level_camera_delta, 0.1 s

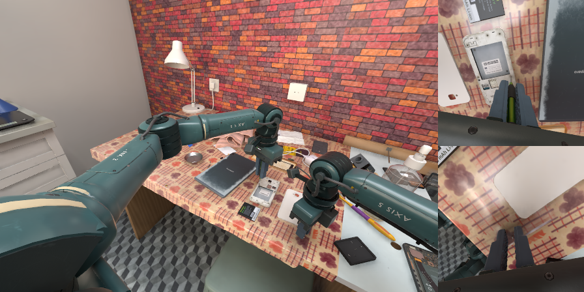R 223 435 298, -2 100 3, 82 0 57, 12. L 144 395 489, 1 100 0, -55 1 84, 11. Base. Head 35 30. Camera 455, 0 51 86, 100 0 0

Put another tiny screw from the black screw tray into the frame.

R500504501500500500497 L500503500500500500490 B500500500
